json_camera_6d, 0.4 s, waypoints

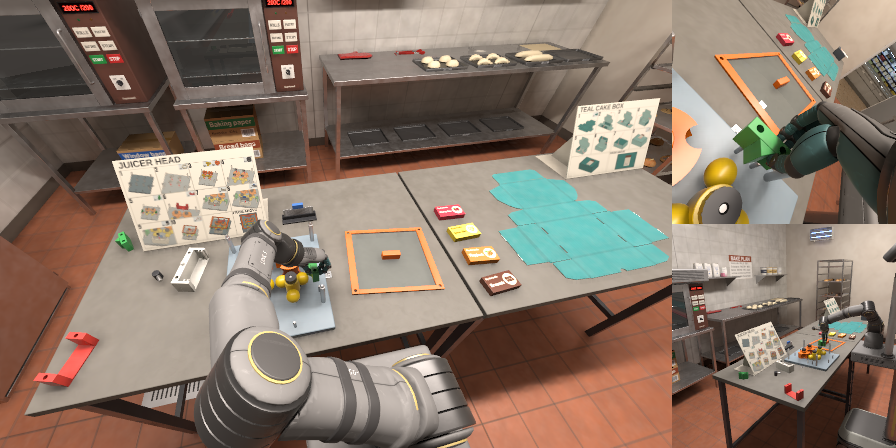R -58 125 699, -2 66 75, 96 -20 20, 13, tips 12 27 104, 17 53 105, 3 52 105. Base. Head -12 47. Camera 712, 0 -68 -73
{"arm": {"position": [-0.058, 0.125, 0.699], "rotation": [-0.282, -0.726, 0.628, 0.959, -0.197, 0.202], "gripper": 0.013, "thumb": [0.012, 0.027, 0.104], "index": [0.017, 0.053, 0.105], "middle": [0.003, 0.052, 0.105]}, "base": [0.000, 0.000, 0.000], "head": [-0.202, 0.819]}

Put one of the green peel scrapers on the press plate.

{"arm": {"position": [-0.050, 0.145, 0.711], "rotation": [-0.244, -0.729, 0.640, 0.970, -0.168, 0.178], "gripper": 0.000, "thumb": [0.013, 0.043, 0.098], "index": [0.017, 0.042, 0.101], "middle": [0.003, 0.046, 0.102]}, "base": [0.000, 0.000, 0.000], "head": [-0.202, 0.819]}
